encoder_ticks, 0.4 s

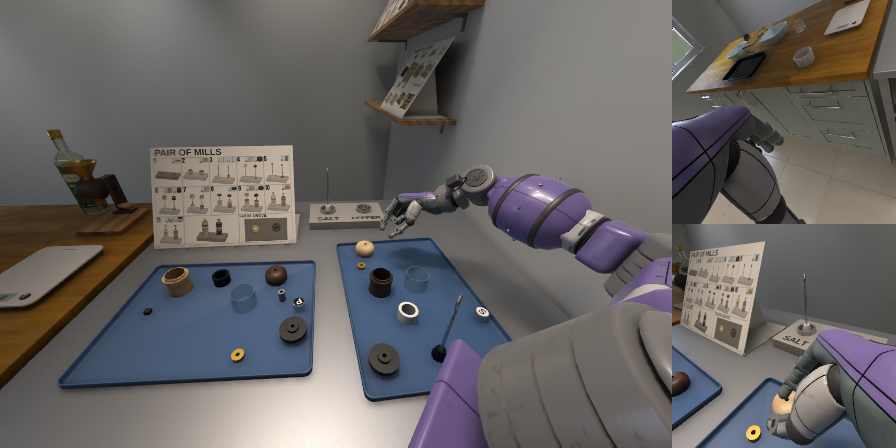R joints 141 118 -110 89 119 -54 -1, 362 -562 1015, 32 56 -76, 90 -43 6, 9, tips 15 30 124, 15 65 126, 7 44 75, -10 40 66. L joints 13 66 65 113 81 -108 1, 328 498 1136, 0 0 -100, -100 0 0, 96, tips 15 12 123, 21 -106 124, 4 -106 125, -13 -107 122. Torso joints 437. Base. Head -52 31. Camera 140 -71 1344, 53 -67 -51, -78 -62 0
3655,3390,799,3065,3401,1435,2034,9,15,30,124,15,65,126,7,44,75,-10,40,66,2191,2800,2791,3331,2966,824,2059,96,15,12,123,21,-106,124,4,-106,125,-13,-107,122,437,0,0,2048,1462,2399

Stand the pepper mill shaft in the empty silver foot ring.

3667,3466,846,3089,3468,1210,1870,10,15,30,124,15,64,126,7,44,75,-10,40,66,2192,2802,2792,3330,2967,823,2059,96,15,12,123,21,-106,124,4,-106,125,-13,-107,122,436,0,0,2048,1463,2399
